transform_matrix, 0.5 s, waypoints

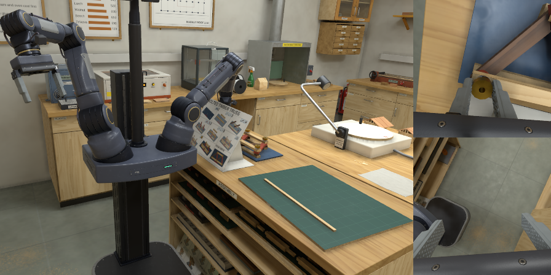R 254 -389 441, 35 20 -91, 50 -86 0, 110. L -197 598 77, 1 0 -100, 98 18 1, 27. Base. Camera 1359 -485 675, -80 50 -33, 51 86 4
right matrix: 0.788 0.504 0.353 0.254 0.461 -0.864 0.203 -0.389 0.407 0.003 -0.913 0.441; gripper: 0.110
left matrix: -0.175 0.984 0.006 -0.197 0.985 0.175 0.003 0.598 0.002 0.006 -1.000 0.077; gripper: 0.027
base: 0.000 0.000 0.000

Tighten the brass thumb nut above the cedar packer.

left matrix: 0.811 0.585 0.007 -0.196 0.585 -0.811 0.004 0.598 0.008 0.001 -1.000 0.077; gripper: 0.021
